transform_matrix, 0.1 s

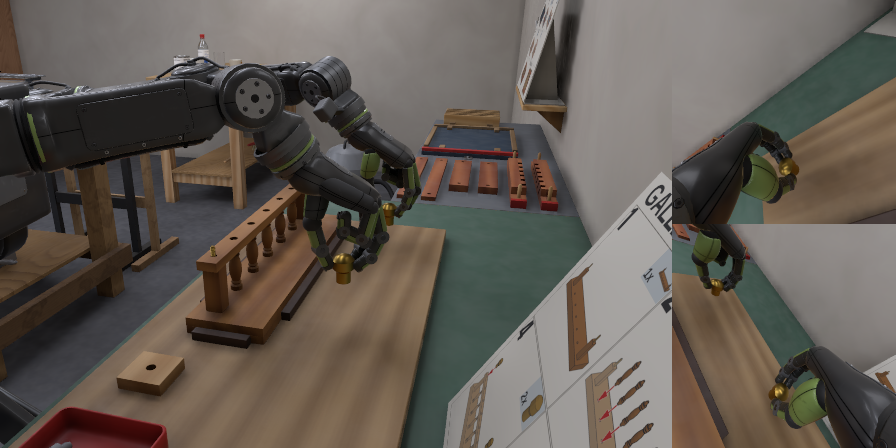R 683 -140 970, 1 0 -100, 93 38 1, 20, tips 16 28 124, 24 63 125, 6 64 126, -10 41 57, -22 41 52. L 722 114 950, 1 0 -100, -100 2 -1, 20, tips 15 -30 124, 24 -65 125, 6 -65 125, -10 -41 56, -22 -42 51. Base. Camera 763 -737 1243, -14 92 -36, 99 15 0
right matrix: -0.376 0.927 0.007 0.683 0.927 0.376 0.005 -0.140 0.002 0.008 -1.000 0.970; gripper: 0.020; thumb: 0.016 0.028 0.124; index: 0.024 0.063 0.125; middle: 0.006 0.064 0.126; ring: -0.010 0.041 0.057; little: -0.022 0.041 0.052
left matrix: -0.017 -1.000 0.010 0.722 -1.000 0.017 -0.004 0.114 0.004 -0.010 -1.000 0.950; gripper: 0.020; thumb: 0.015 -0.030 0.124; index: 0.024 -0.065 0.125; middle: 0.006 -0.065 0.125; ring: -0.010 -0.041 0.056; little: -0.022 -0.042 0.051
base: 0.000 0.000 0.000

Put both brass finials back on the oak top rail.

right matrix: -0.457 0.890 0.005 0.648 0.890 0.457 0.006 -0.143 0.003 0.007 -1.000 1.006; gripper: 0.005; thumb: 0.016 0.041 0.120; index: 0.023 0.058 0.124; middle: 0.006 0.057 0.123; ring: -0.011 0.042 0.057; little: -0.022 0.042 0.051
left matrix: 0.141 -0.990 0.010 0.704 -0.990 -0.141 0.000 0.121 0.001 -0.010 -1.000 0.978; gripper: 0.004; thumb: 0.016 -0.049 0.117; index: 0.023 -0.056 0.122; middle: 0.006 -0.055 0.121; ring: -0.010 -0.043 0.056; little: -0.021 -0.041 0.051
